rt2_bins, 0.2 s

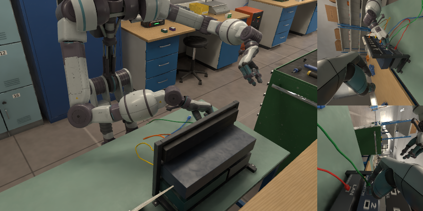R 638 159 930, 78 4 -62, 3 99 10, 1, tips 22 42 153, 24 72 155, 9 56 78. L 668 402 1124, 76 -2 -64, -1 100 -4, 13, tips 21 -35 153, 23 -81 155, 8 -54 93. Base. Camera 1205 -675 1710, -63 54 -57, 63 78 4

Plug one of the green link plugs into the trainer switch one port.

0 128 128 128 128 128 128 255 128 132 127 129 125 127 128 128 128 128 128 128 128 128 128 228 128 128 128 128 128 128 128 128 128 128 128 128
